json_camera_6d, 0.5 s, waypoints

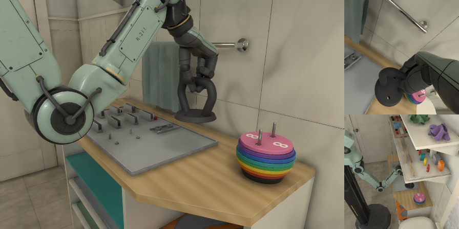R 64 -81 672, -2 96 29, 81 -16 56, 0, tips 19 52 146, 29 69 149, 8 65 148, -13 50 68. Base. Camera 345, 1 -96 -29
{"arm": {"position": [0.064, -0.081, 0.672], "rotation": [-0.583, -0.249, 0.773, 0.812, -0.158, 0.562], "gripper": 0.000, "thumb": [0.019, 0.052, 0.146], "index": [0.029, 0.069, 0.149], "middle": [0.008, 0.065, 0.148], "ring": [-0.013, 0.050, 0.068]}, "base": [0.000, 0.000, 0.000]}

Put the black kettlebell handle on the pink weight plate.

{"arm": {"position": [0.171, -0.105, 0.609], "rotation": [-0.604, -0.236, 0.762, 0.797, -0.169, 0.580], "gripper": 0.000, "thumb": [0.024, 0.079, 0.133], "index": [0.027, 0.052, 0.142], "middle": [0.007, 0.053, 0.141], "ring": [-0.013, 0.051, 0.067]}, "base": [0.000, 0.000, 0.000]}
